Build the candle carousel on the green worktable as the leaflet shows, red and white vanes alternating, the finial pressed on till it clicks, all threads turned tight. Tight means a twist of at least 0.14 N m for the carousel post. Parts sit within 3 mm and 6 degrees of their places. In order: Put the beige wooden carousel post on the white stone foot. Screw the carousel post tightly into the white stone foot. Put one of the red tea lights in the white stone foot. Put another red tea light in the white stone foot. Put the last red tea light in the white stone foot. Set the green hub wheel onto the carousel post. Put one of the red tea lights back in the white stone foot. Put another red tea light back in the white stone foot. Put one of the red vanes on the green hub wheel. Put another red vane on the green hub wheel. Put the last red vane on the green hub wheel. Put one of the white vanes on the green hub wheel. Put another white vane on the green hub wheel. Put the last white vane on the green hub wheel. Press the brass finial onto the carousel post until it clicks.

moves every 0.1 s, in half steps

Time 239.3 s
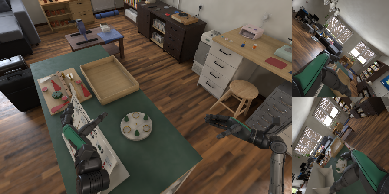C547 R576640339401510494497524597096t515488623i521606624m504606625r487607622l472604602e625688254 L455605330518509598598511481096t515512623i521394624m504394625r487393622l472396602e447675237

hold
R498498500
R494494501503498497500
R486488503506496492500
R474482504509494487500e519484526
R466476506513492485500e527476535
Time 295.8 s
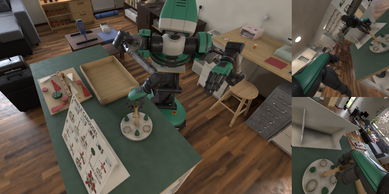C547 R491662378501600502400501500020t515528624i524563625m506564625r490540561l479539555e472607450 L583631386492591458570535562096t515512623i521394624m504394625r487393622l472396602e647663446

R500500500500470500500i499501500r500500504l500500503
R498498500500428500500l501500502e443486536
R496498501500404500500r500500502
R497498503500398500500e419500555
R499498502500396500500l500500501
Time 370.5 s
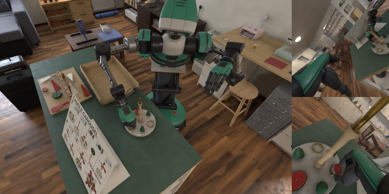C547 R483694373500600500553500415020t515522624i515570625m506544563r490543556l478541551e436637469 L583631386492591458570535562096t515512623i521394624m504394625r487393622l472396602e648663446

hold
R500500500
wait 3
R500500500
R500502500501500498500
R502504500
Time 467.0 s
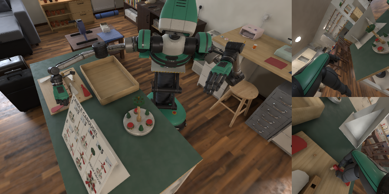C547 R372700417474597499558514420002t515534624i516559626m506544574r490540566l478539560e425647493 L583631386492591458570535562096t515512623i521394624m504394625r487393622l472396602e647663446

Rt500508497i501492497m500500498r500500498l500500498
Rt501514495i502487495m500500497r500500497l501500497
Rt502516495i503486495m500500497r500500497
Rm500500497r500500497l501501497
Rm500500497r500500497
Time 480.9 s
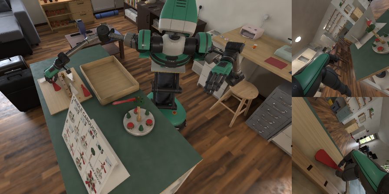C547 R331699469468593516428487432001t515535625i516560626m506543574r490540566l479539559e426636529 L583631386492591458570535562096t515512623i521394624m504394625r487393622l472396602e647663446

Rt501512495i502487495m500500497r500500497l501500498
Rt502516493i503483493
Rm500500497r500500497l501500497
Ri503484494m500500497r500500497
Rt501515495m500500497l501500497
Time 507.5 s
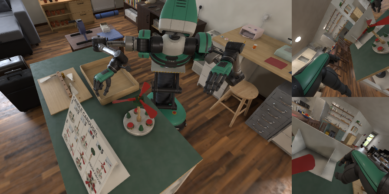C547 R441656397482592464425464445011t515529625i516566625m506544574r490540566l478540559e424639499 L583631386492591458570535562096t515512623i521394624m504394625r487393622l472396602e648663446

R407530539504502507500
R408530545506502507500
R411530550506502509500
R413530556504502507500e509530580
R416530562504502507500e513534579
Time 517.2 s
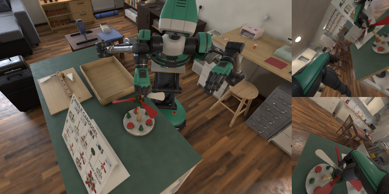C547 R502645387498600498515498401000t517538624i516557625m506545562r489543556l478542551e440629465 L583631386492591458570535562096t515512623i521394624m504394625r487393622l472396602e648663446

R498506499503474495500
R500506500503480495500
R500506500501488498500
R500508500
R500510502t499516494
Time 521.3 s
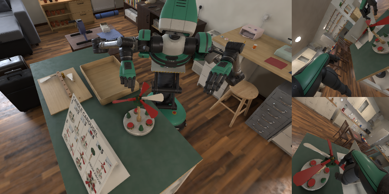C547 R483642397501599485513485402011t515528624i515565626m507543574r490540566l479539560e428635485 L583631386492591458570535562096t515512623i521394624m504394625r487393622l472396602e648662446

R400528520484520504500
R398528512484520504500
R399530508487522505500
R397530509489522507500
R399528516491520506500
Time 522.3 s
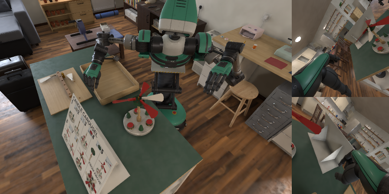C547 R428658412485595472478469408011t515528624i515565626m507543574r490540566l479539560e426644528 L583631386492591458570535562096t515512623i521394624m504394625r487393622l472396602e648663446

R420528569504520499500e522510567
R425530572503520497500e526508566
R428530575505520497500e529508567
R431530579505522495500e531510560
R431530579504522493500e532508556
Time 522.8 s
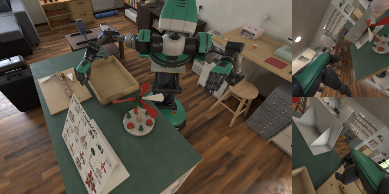C547 R408666432483596478459473413011t515528624i515565626m507543574r490540566l479539560e433647546 L583631386492590458570535562096t515512623i521394624m504394625r487393622l472396602e648662446

R428532577504522493500e529508544
R425532572505520488500e522506532
R422532570506520482500e515504521
R420532569505520478500e509502510
R420534567505520476500e506502507
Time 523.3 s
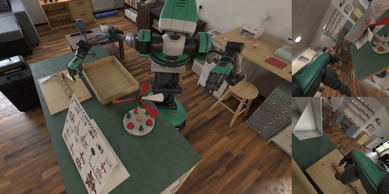C547 R387675452493599485440484422011t515528624i515565626m507543574r490540566l479539560e439649554 L583631386492591458570535562096t515512623i521394624m504394625r487393622l472396602e648663446

R424534568504520472500e500506498
R428534569503522470500
R433536570501522471500
R435538569499520471500
R442536559498518474500
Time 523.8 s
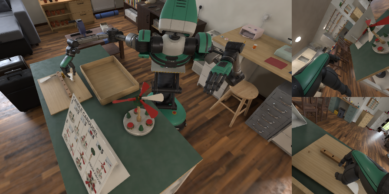C547 R369685471518597485424504435011t515528624i515565626m507543574r490540566l479539560e438650552 L583631386492591458570535562096t515512623i521394624m504394625r487393622l472396602e648663446

R452536547499516478500
R464532531498512484500
R474526521498508490500
R486518510
R497512503
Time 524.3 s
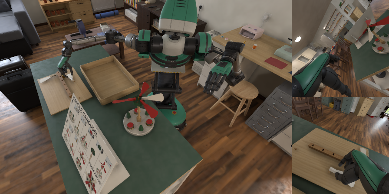C547 R360693479529594480419513442011t515528624i515565626m507543574r490540566l479539560e435651548 L583631386492591458570535562096t515512623i521394624m504394625r487393622l472396602e648663446

R502506500502500500500
hold
hold
hold
R502504500
R504512499
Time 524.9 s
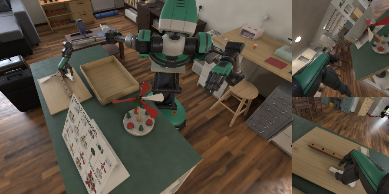C547 R360694479530594481419514442011t515528624i515565626m507543574r490540566l479539560e435651548 L583631386492591458570535562096t515512623i521394624m504394625r487393622l472396602e648663446

R507522496
R509526496
R507520496
R504514499
R502506500
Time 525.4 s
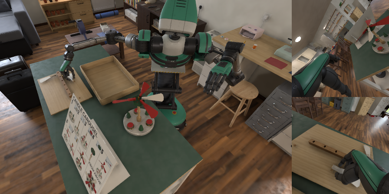C547 R362700478530594481419514442011t515528624i515565626m507543574r490540566l479539560e436652549 L583631386492591458570535562096t515512623i521394624m504394625r487393622l472396602e648663446

hold
hold
Rt500502500i500496500
Rt500505500i500494500
R500500500i500494500
Rt500504500i501494500
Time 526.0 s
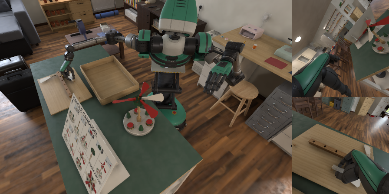C547 R362700478530594481419514443004t515532624i516560626m507543574r490540566l479539560e436652549 L583631386492591458570535562096t515512623i521394624m504394625r487393622l472396602e648663446

Rt500504500i501494500
Rt500504500i501494500
Rt501503499i501495498l500500499
Rt501510496i502489495m500500498r500501498l500500498
Rt502517494i503485493m500500497r500500497l501500497
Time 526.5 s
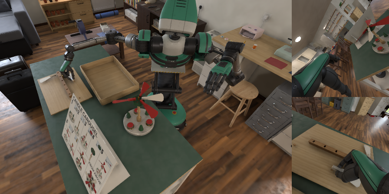C547 R362700478530594481419514443000t515533624i517554625m507543573r490540565l479539559e436652549 L583631386492591458570535562096t515512623i521394624m504394625r487393622l472396602e648663446

Rt501518494i502485494m500500497r500500497
Rt502517494i502485494m500500497r500500497l501501497
Rm500500497r500500497
Rm500500497r500500497l500500498
Rm500500497r500500497l500500498
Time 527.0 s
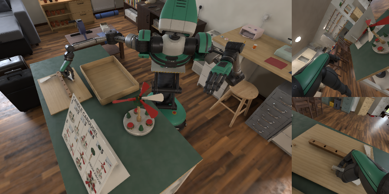C547 R362700478530594481419514442000t515535624i517555625m507543568r490540560l479540555e436652549 L583631386492591458570535562096t515512623i521394624m504394625r487393622l472396602e648663446

hold
Rm500500497r500501497l500501498
hold
R500498500
R504490499m500501498r500501499l500501499
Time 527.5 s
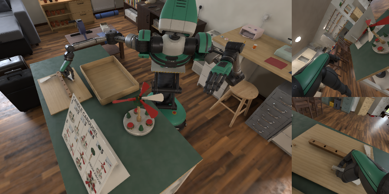C547 R362700478530594481419514443000t515535624i517555625m507543565r490541557l478540552e436652549 L583631386492591458570535562096t515512623i521394624m504394625r487393622l472396602e648663446

R510482500499500502500e504504507
R523472494499500506500e515502521
R537462485500502508500m500501499r499501499l500501499
R546454470499502513500
R553448454498502519500
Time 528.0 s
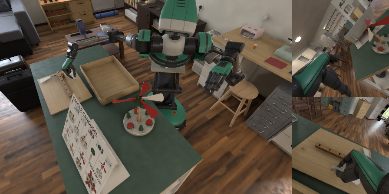C547 R369692475523595480418508443000t515535624i517555625m507545562r490542556l478542551e440651555 L583631386492591458570535562096t515512623i521394624m504394625r487393622l472396602e648663446

R557450439499502523500
R561454430498504525500e503484505
R565458429496504526500e500490500
R569462430495504524500e494490493
R569464430496504519500t504516495r500501500e486490483
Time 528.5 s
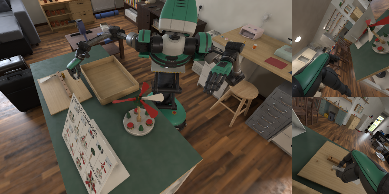C547 R386680456499598478417488446000t515535624i517555625m507545562r490542556l478542551e441647557 L583631386492591458570535562096t515512623i521394624m504394625r487393622l472396602e648663446

R567464428496502517500e476492471
R562466423496502515500e469492458
R556466418495502514500e462492443
R553468415496500509500
R551464414494500508500
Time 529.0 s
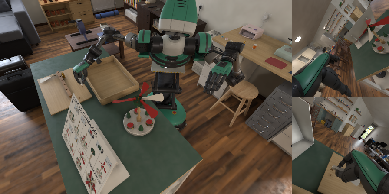C547 R401670434486596475418474448000t516535624i517555625m507545562r490543556l478542551e432644544 L583631386492591458570535562096t515512623i521394624m504394625r487393622l472396602e648663446

R556470416495500505500
R561470421495500503500
R568470426495498503500
R576470430493498506500
R581472437493500504500
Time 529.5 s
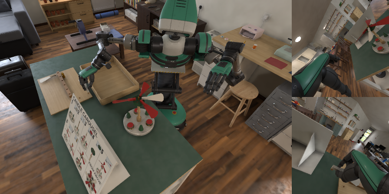C547 R419662413482594470420468449000t516535624i517555625m507545562r490543556l478542551e424642521 L583631386492591458570535562096t515512623i521394624m504394625r487393622l472396602e648663446

R585472444494500501500
R589470452494498501500
R593470459496496499500
R597470468495496495500
R597468476496496493500e514484422
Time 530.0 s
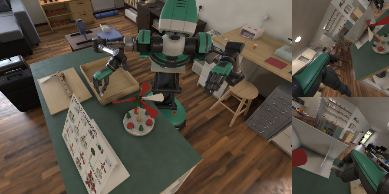C547 R444654400483592465421466449000t516535624i517555625m507545562r490543556l478542551e424641497 L583631386492591458570535562096t515512623i521394624m504394625r487393622l472396602e648663446

R598466487498494492500e518478430
R599464494500494490500
R598466499503494489500
R596464497503494489500
R589466493506494490500
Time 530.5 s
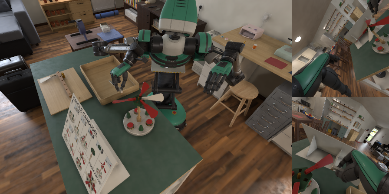C547 R471645397493593465420474445000t516535624i517555625m507545562r490543556l478542551e431635477 L583631386492591458570535562096t515512623i521394624m504394625r487393622l472396602e648663446

R580474489508496492500e542472434
R565488486507496494500e538468452
R548500484505496497500e527474469
R530508489503498497500e518484481
R517516492504500499500e508488492
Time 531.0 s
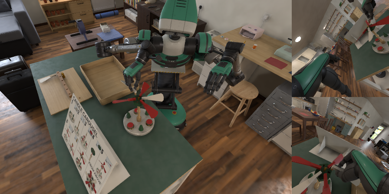C547 R487643394499595470421481442000t516535624i517555625m507545562r490543556l478542551e439629466 L583631386492591458570535562096t515512623i521394624m504394625r487393622l472396602e648663446

R505514495e502492500
R502512500e497494505
hold
R498500500
hold
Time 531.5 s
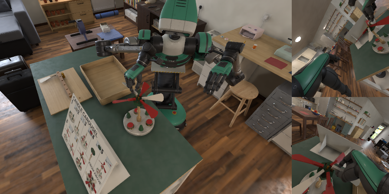C547 R488646393499596471421481442000t516535624i517555625m507545562r490543556l478542551e439627466 L583631386492591458570535562096t515512623i521394624m504394625r487393622l472396602e648662446

R500500500
hold
hold
R500500500504498501500
R500502500507496502500
R500504500509496502500
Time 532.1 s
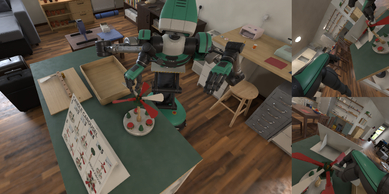C547 R488646393498597474422483440000t516535624i517555625m507545562r490543556l478542551e440627466 L583631386492591458570535562096t515512623i521394624m504394625r487393622l472396602e648663446

R500506500507498502500
R500506500504498501500
R500508500
R498510500
R500510500
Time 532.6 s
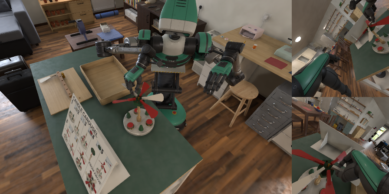C547 R487649393498597477423484438000t516535624i517555625m507545562r490543556l478542551e440628465 L583631386492591458570535562096t515512623i521394624m504394625r487393622l472396602e648663446

R500510500
R500510502
R500508502
R500506500
R500504500
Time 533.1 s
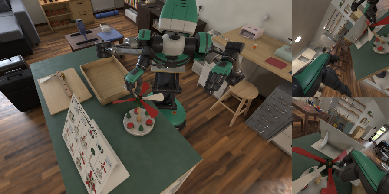C547 R488651393498597477423484438000t516535624i517555625m507545562r490543556l478542551e439629465 L583631386492591458570535562096t515512623i521394624m504394625r487393622l472396602e648663446

Rt504517494i502485494
hold
hold
hold
hold
R498500499500494502500
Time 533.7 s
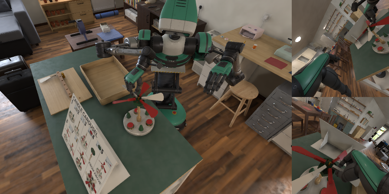C547 R488651393498597477424484438000t516535624i516555625m507545562r490543556l478542551e439629466 L583631386492591458570535562096t515512623i521394624m504394625r487393622l472396602e648663446

R495500497500486502500
R492500494500474500500
R491500490500466498500
R489500490500462498500
R491500490500460500500
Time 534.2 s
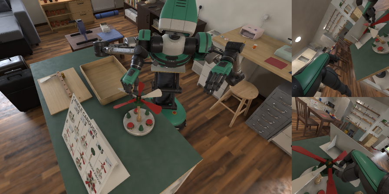C547 R486651391505597478444484419000t516535624i516555625m507545562r490543556l478542551e434632472 L583631386492591458570535562096t515512623i521394624m504394625r487393622l472396602e648663446

R493498487500460500500
R493500487500462500500
R493500487500462500500
R495500487498462499500
R495500487498462499500
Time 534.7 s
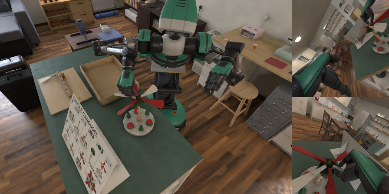C547 R484651388512597480477483404000t516535624i516555625m507545562r490543556l478542551e430636480 L583631386492591458570535562096t515512623i521394624m504394625r487393622l472396602e648663446

R497500486500460500500e492500518
R498500484500460500500
R499498486500462498500t502517493i502486494
R499500486500462498500
R501500485500462500500
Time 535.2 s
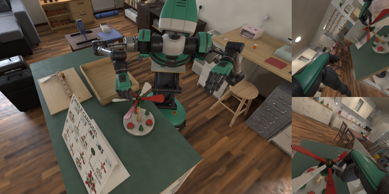C547 R484651384519597486513483402000t516535624i516555625m507545562r490543556l478542551e429636482 L583631386492591458570535562096t515512623i521394624m504394625r487393622l472396602e648662446

R503500485500462500500
R503500487500460500500
R505500486500460500500
R505498486500462500500
R507500488500462500500
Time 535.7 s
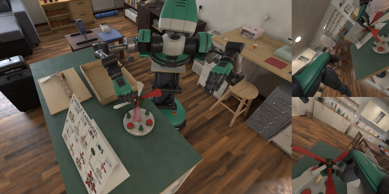C547 R485651380523597494547483414000t516536623i516555625m507545562r490543556l478542551e431638476 L583631386492591458570535562096t515512623i521394624m504394625r487393622l472396602e648662446

R507500488498460499500
R507500488500460498500
R510500489500462500500e524496461
R512500489500462502500
R510498491500460500500
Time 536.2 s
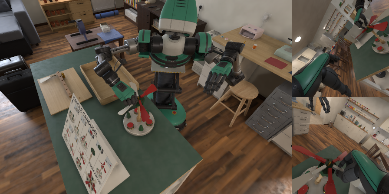C547 R488651378524597502576483437000t516536623i516555625m507545562r490543556l478542551e437638466 L583631386492591458570535562096t515512623i521394624m504394625r487393622l472396602e648663446

R512500491500460500500
R513500493500462500500
R513500493500462500500
R513500493500464500500
R511500495500472500500
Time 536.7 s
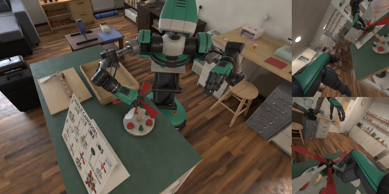C547 R491651376523597510593482467000t516536623i516555625m507545562r490543556l478542551e449637454 L583631386492591458570535562096t515512623i521394624m504394625r487393622l472396602e648663446

R506500499500482502500
R500498502500496502500
R499500502500506500500
R496500501500508500500
R496500501500506500500
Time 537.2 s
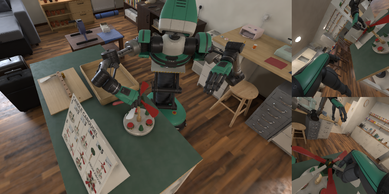C547 R491651376522597510593482468000t516536623i516555625m507545562r490543556l478542551e451637452 L583631386492591458570535562096t515512623i521394624m504394625r487393622l472396602e648663446

R500500500500504500500
hold
hold
Rt502516495i503485494
Rt501512496i502488496
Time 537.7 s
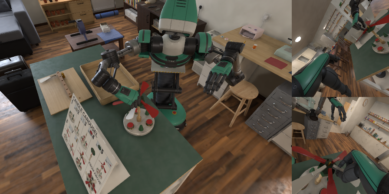C547 R491651376522597510593482467000t516536624i517555625m507545562r490543556l478542551e450637453 L583631386492591458570535562096t515512623i521394624m504394625r487393622l472396602e648663446

Rt501504499i501496499
Rt500499500i499500500
Ri499501500
Rt500499500i499502500
Rt501498499i500502499
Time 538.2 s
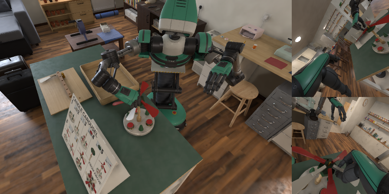C547 R491651376522597510593482467003t515533624i516557626m507545562r490543556l478542551e450637453 L583631386492591458570535562096t515512623i521394624m504394625r487393622l472396602e648663446

Rt500495500i499507499m500500502r500499501l500499501
Rt500495500i499507500m500497504r500499502l501497503
Rt499497501m500499505r500498506l501498506
Rm499499507r500499504l501499504
Rm499500506
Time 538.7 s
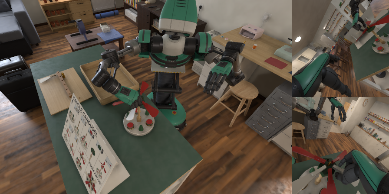C547 R491651376522597510593482467011t515528624i515565625m506543570r490541561l478540556e450637453 L583631386492591458570535562096t515512623i521394624m504394625r487393622l472396602e648663446

Rm500500505r500498503l500500502
Rl500500503
Rm500500502r500499503l500500502
Rl501500502
Ri500501500r500501501
R500496500r500501501
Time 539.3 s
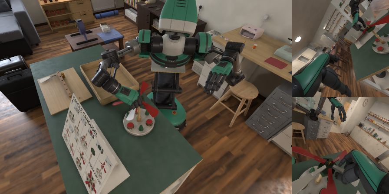C547 R491651376522597510593482467011t515528624i515565625m506543574r490540565l479539559e450637453 L583631386492591458570535562096t515512623i521394624m504394625r487393622l472396602e648663446

R500492500r500501501
R500488502
R499484502
R493478506498504500500e492486508
R486472510496510501500
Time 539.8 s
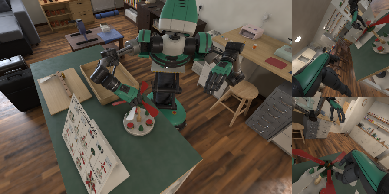C547 R490647376522597509592482465011t515528624i515566625m506543574r490540566l479539560e450635453 L583631385492591458570535562096t515512623i521394624m504394625r487393622l472396602e648663446

R472470519492520502500
R460474528491528504500
R446480540487536505500
R437488546485544506500
R432500551483548506500
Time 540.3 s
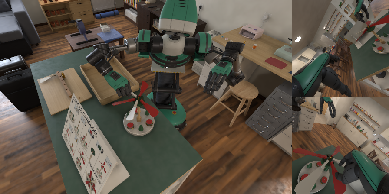C547 R476642385517598491577481439011t515528624i515566625m506543574r490540566l479539560e434636471 L583631386492591458570535562096t515512623i521394624m504394625r487393622l472396602e648663446

R430510552483548506500
R430518552483550506500
R430520550483550508500
R430522550484550510500
R429524548484550510500
